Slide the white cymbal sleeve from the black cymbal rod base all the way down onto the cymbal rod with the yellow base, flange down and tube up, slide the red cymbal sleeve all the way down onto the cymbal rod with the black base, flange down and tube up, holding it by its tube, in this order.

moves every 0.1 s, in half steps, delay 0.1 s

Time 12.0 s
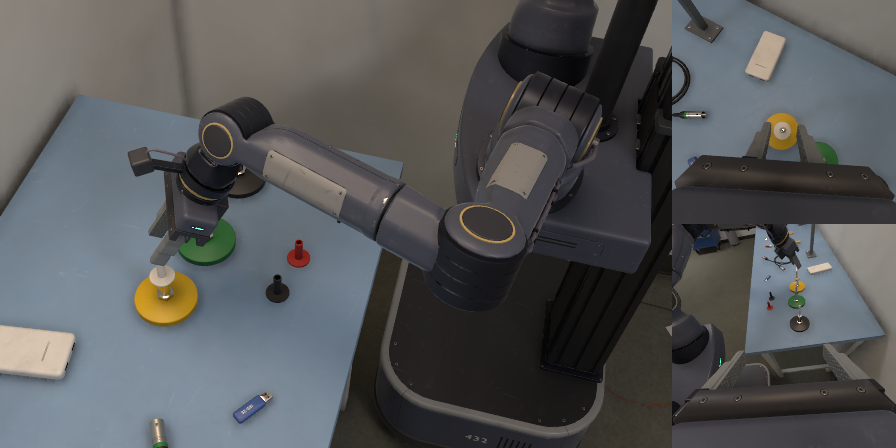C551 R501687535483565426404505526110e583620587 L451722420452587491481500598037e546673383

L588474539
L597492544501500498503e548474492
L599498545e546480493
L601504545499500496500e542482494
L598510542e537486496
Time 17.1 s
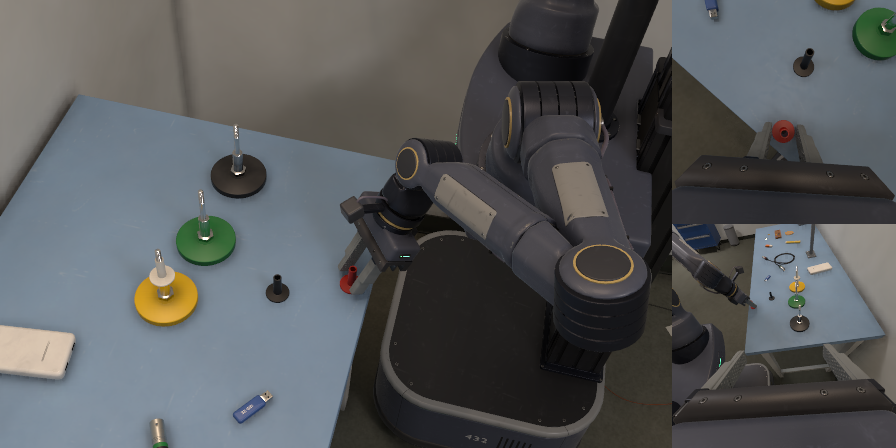C551 R501687535483565426404505526110e583620587 L516752429461591484460500592034e578677374

hold
hold
hold
hold
hold
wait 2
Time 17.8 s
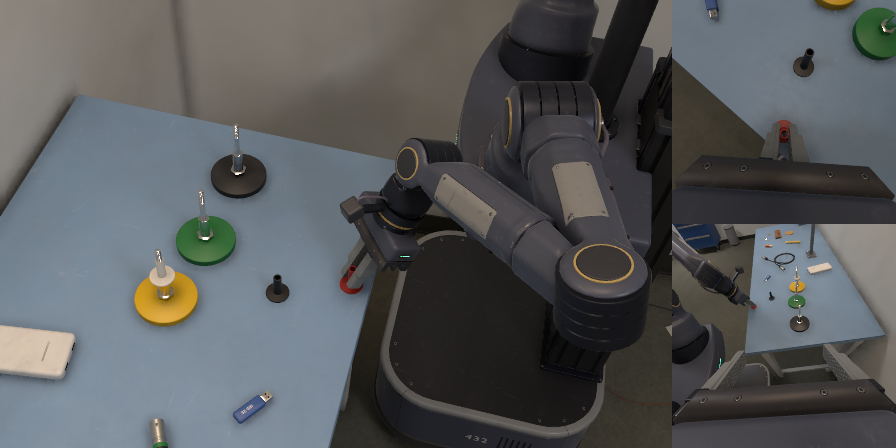C551 R501687535483565426404505526110e583620587 L516752429461591484460500592012e578677374

L502496501
L502482501
L502462501
L502438501e524444516
L502420501e538438520
L502404501e547442523
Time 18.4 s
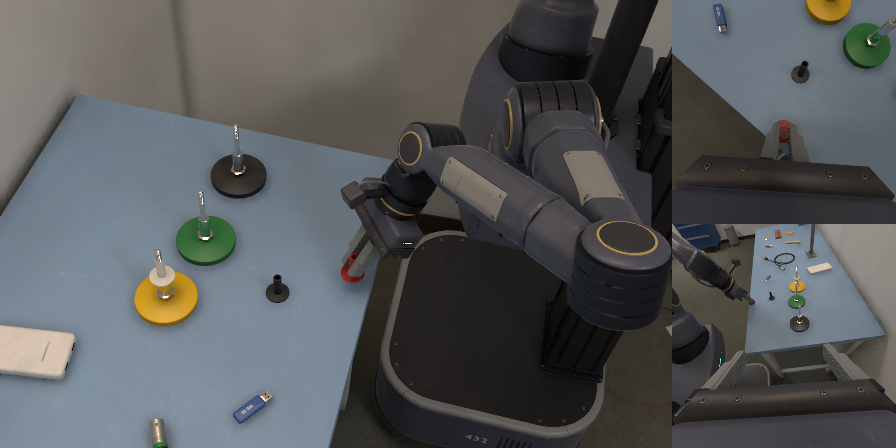C551 R501687535483565426404505526110e583620587 L516743429461591484460500592012e581670376

L501398502e544458520
L496396507500502500500e526470516
L487400517500506500500e496484507
L466424538500514500500e452478508
L446454561500520500500e417460519
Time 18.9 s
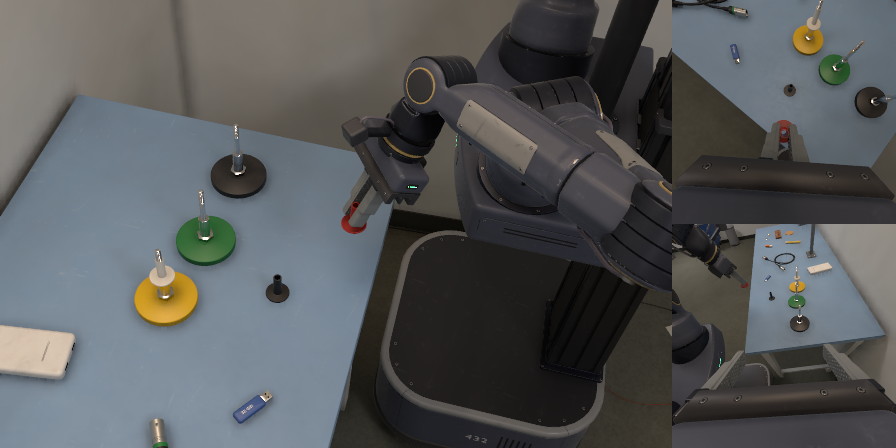C551 R501687535483565426404505526110e583620587 L514717432461591485464500593012e589659381

L433478576500524500500
L429492581500528500500
L429498581499528502500
L429498583501528502500e404478542
L429498583502528501500e401498537
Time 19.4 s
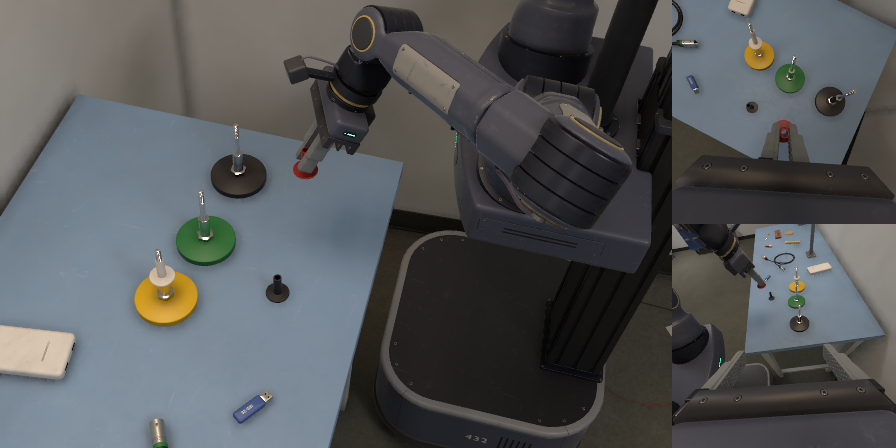C551 R501687535483565426404505526110e583620587 L496713451459591493486501599012e565647389

L429498581502530501500e401512537
L429500581499528502500e403520537
L431502582499528502500e402530539
L435510576500526500500e411538538
L445520565502524501500e425540534
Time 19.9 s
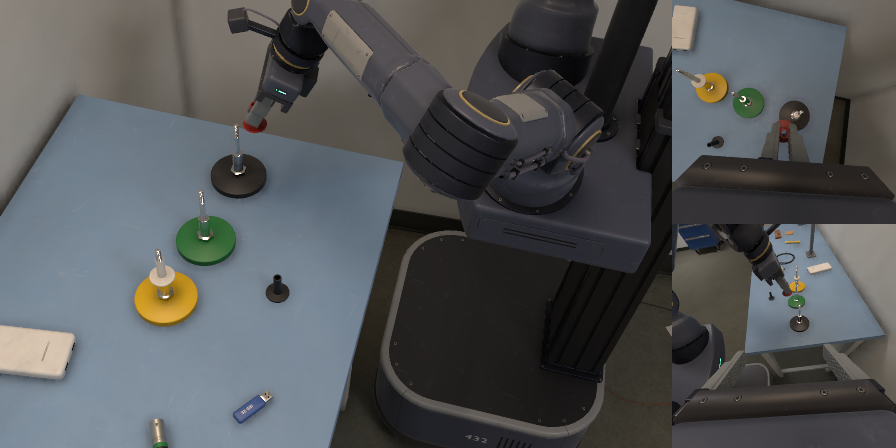C551 R501687535483565426404505526110e583620587 L477713473458591504511501599012e539649400

L467530540e450534520
L487532517499506502500
L499522504
hold
hold
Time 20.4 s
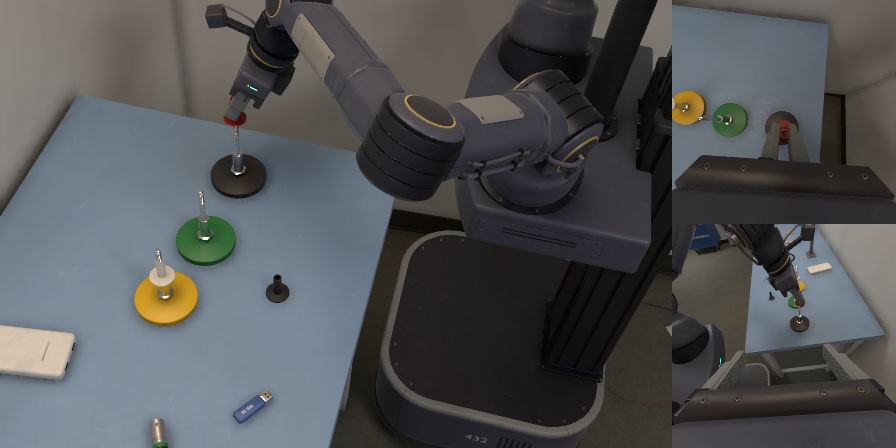C551 R501687535483565426404505526110e583620587 L471719480459591508520501598012e527656405

hold
L502506499
L502512499
L500514500
L500512500
L502512501
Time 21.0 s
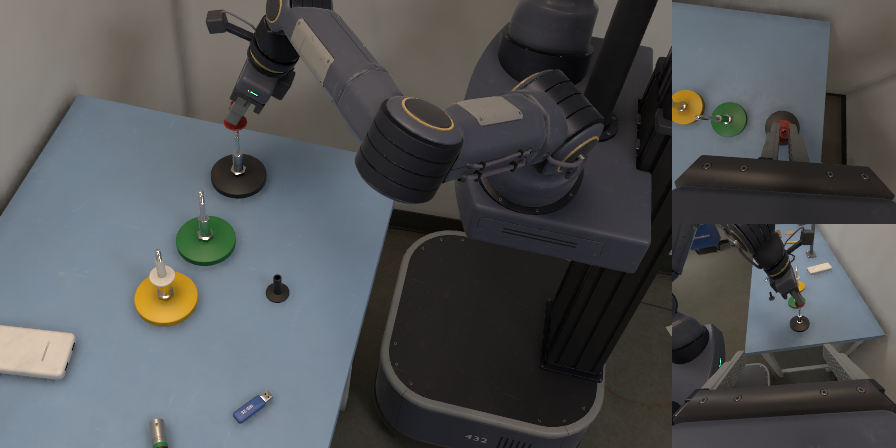C551 R501687535483565426404505526110e583620587 L471721480459591508520501598012e527657405

L504514501
L502520499
L502526501
L502532501
L502534501
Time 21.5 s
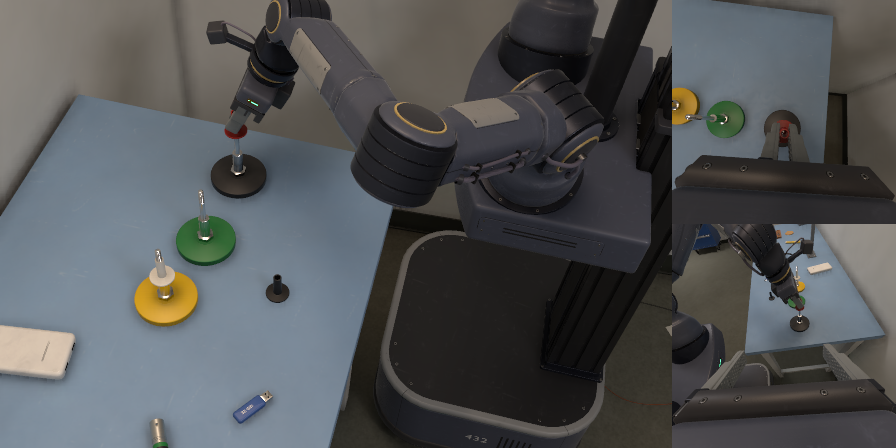C551 R501687535483565426404505526110e583620587 L471726480459591508520501598012e525659404

L502534501e489526497
L502532501
L502528501
L502520501
L502512501
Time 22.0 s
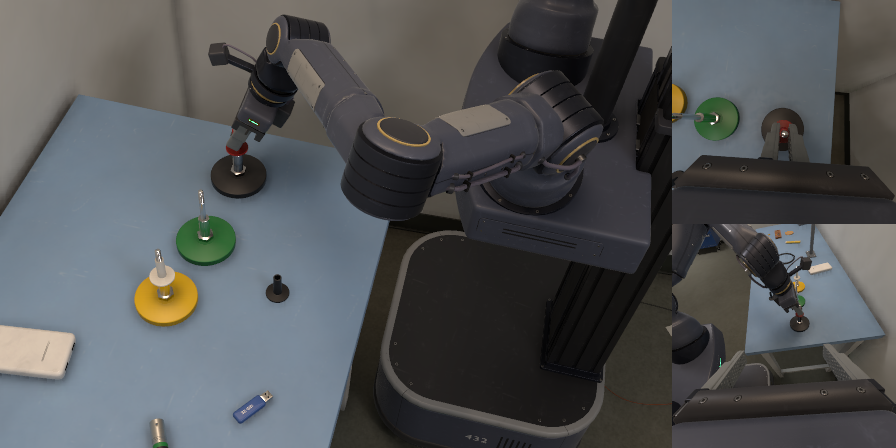C551 R501687535483565426404505526110e583620587 L471735480459591508520501598012e523664404

L502508501
hold
hold
L502500501500500500525
hold
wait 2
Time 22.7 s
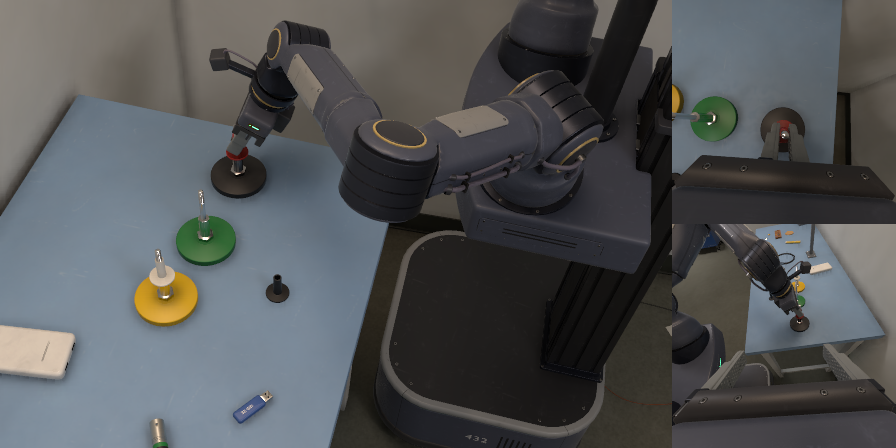C551 R501687535483565426404505526110e583620587 L471737480458591508520501598012e522665404

hold
hold
L502494501
L504480499
L509464498
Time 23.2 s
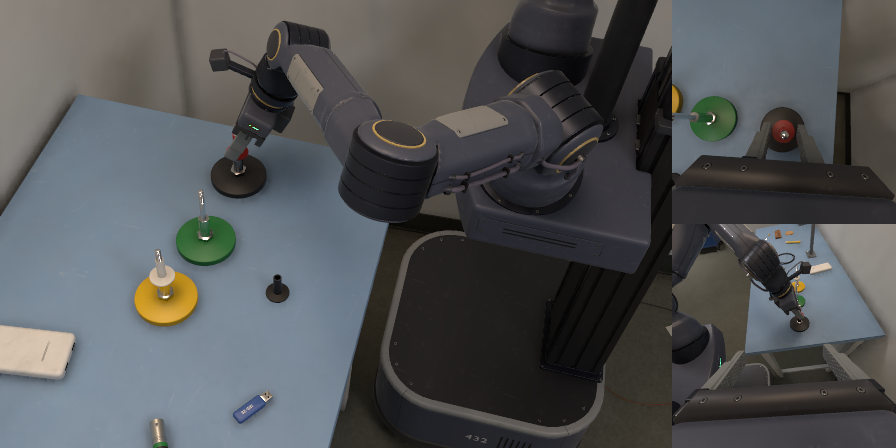C551 R501687535483565426404505526110e583620587 L471737480459591508520501598037e522665404

L513444498
L516430496500500500503e525466495
L523424494
L533424493500500500512
L549426490
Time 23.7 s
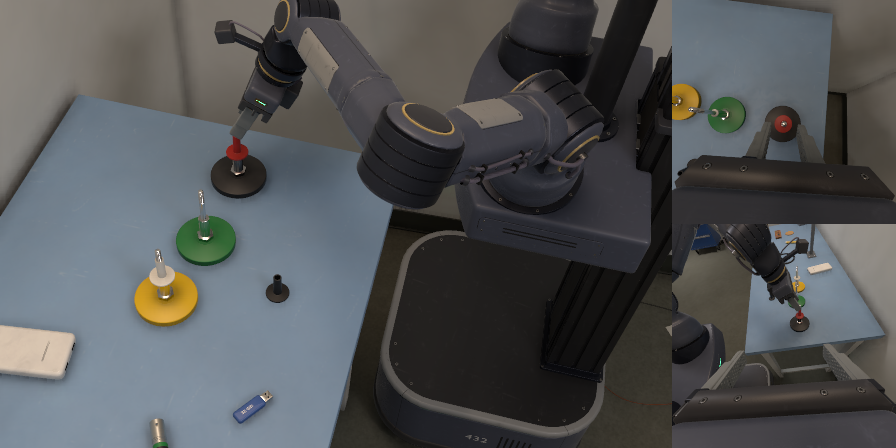C551 R501687535483565426404505526110e583620587 L473725479459591508520501598037e528657403

L560432489500500500508e555460485
L564440488e555468483
L562450489501500498503
L547464491
L533474493
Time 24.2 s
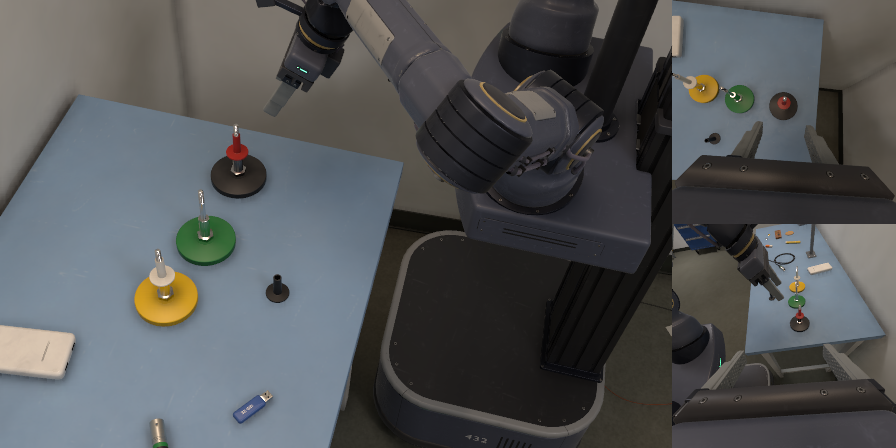C551 R501687535483565426404505526110e583620587 L489706476458591508520500598060e543646400

L516488496
L506496500
hold
hold
hold
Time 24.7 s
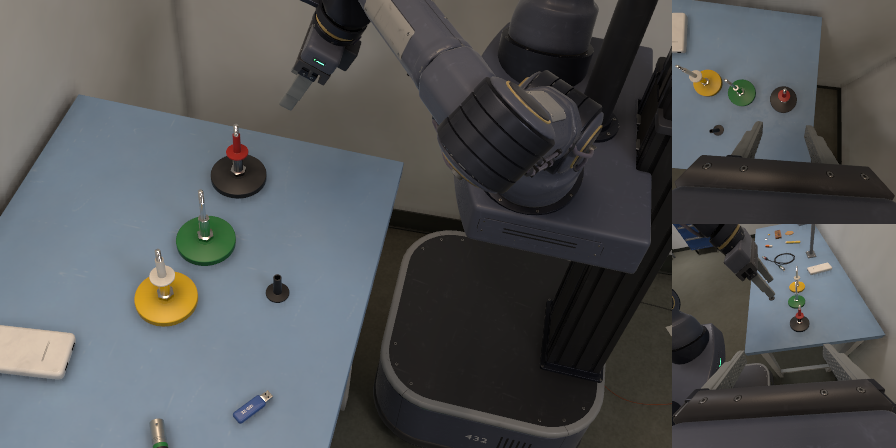C551 R501687535483565426404505526110e583620587 L493702476459591508520500598060e547644399

hold
hold
hold
hold
hold
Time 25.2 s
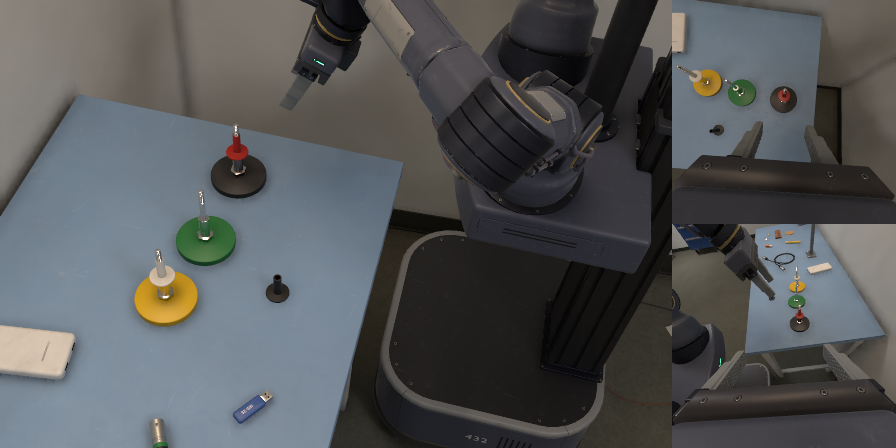C551 R501687535483565426404505526110e583620587 L493702476459591508520500598060e547644399

hold
hold
hold
hold
hold
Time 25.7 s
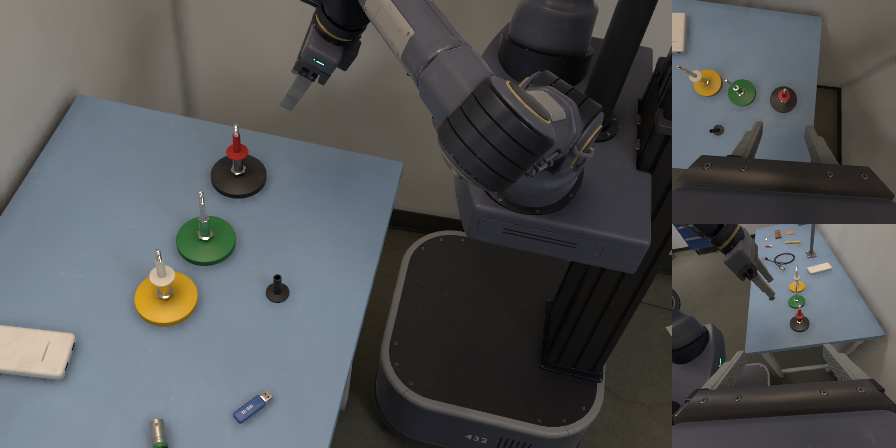C551 R501687535483565426404505526110e583620587 L493702476459591508520500598060e547644399

done
